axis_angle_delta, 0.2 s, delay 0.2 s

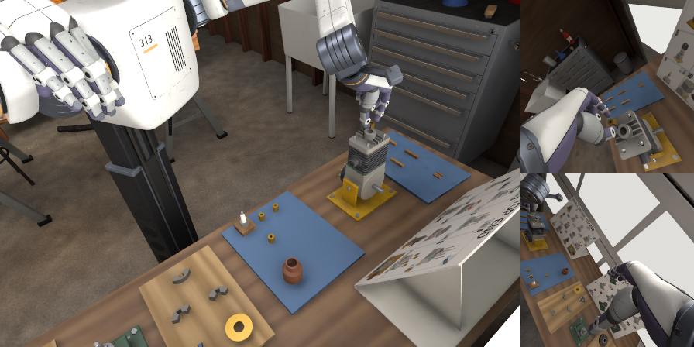R 292 -344 495, 0 0 -100, 100 0 0, 96, tips 15 -12 123, 21 106 124, 4 106 125, -13 107 122, -28 104 102. L 584 106 221, 0 0 -100, -44 -90 0, 9, tips 15 -29 125, 16 -64 126, 6 -44 74, -10 -40 66, -21 -39 59. Base. Camera 659 -577 668, -37 65 -67, 91 41 -10

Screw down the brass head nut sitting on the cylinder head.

right position: 0.0 0.0 0.0
left position: 0.0 0.0 -0.4; rotation: -0.26 0.65 -0.71 0.8; gripper: 0.1; thumb: 0.0 -0.6 0.0; index: 0.0 0.6 0.0; middle: 0.0 0.0 0.0; ring: 0.0 0.0 -0.1; little: 0.0 -0.1 0.0
base: 0.0 0.0 0.0
